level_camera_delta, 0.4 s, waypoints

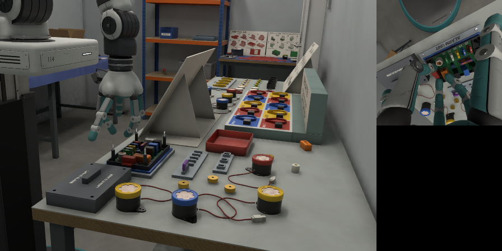R -157 270 886, 0 100 0, 100 0 -8, 25, tips 0 -21 146, 111 -37 130, 12 16 146, -12 17 146, -113 -37 129. Base. Camera 1168, 1 28 96, 100 -4 0

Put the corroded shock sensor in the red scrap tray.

R501557499500501500499t500501500i501500499m499499500r500499500l500500500 B500500500
